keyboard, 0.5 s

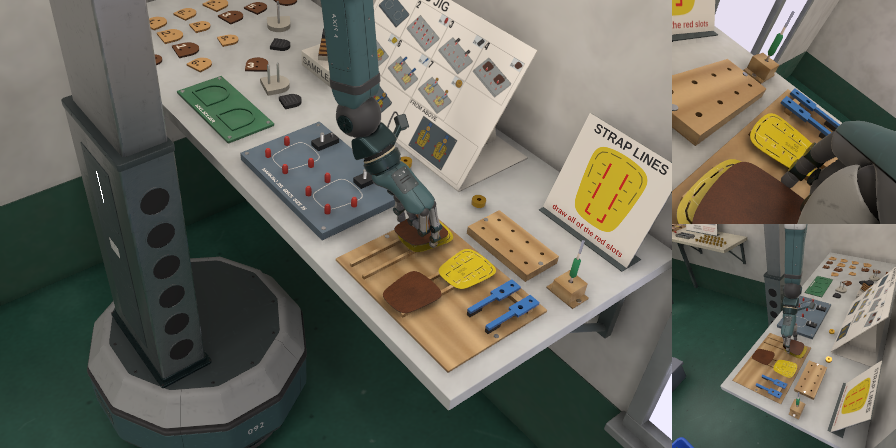R 160 964 1046, 14 99 9, 62 -2 -78, 46, tips 15 5 125, 15 87 126, 6 44 71. Base. Camera 1823, 1 67 74, 100 -2 0

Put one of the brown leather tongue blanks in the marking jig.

> x2 B 31 0 0.0
